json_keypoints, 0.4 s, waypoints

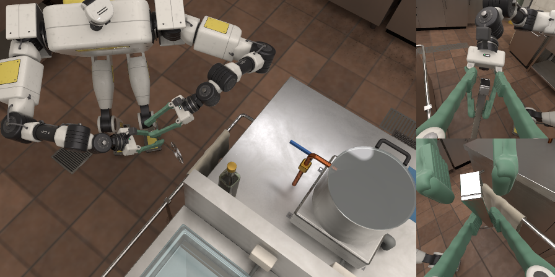R 543 186 980, -24 83 -50, 96 27 -1, 17. L 550 166 1082, 23 -88 -41, -97 -26 1, 34. Camera 1295 249 2390, -46 8 -88, 13 99 2
{"right": {"points": [572.3, 86.1, 1039.9, 525.9, 181.0, 980.2, 561.0, 190.9, 979.8]}, "left": {"points": [522.0, 272.2, 1131.0, 523.8, 159.1, 1082.5, 576.3, 173.2, 1082.1]}}

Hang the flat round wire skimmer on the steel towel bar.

{"right": {"points": [571.5, 86.6, 1042.1, 533.7, 183.1, 980.9, 553.3, 188.6, 980.8]}, "left": {"points": [520.8, 277.3, 1134.0, 520.4, 163.7, 1085.4, 577.3, 179.1, 1084.8]}}
